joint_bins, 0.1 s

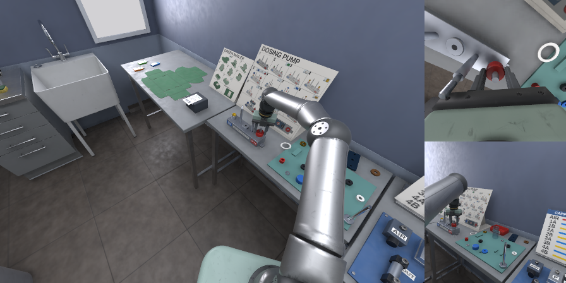R joints 13 67 46 58 -45 71 30, 719 81 77, 0 0 -100, -5 -100 0, 41. Torso joints 577. Base. Camera 9 169 729, 65 17 -74, 25 -97 0

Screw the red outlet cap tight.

129 129 131 128 126 129 109 85 128 128 128 128
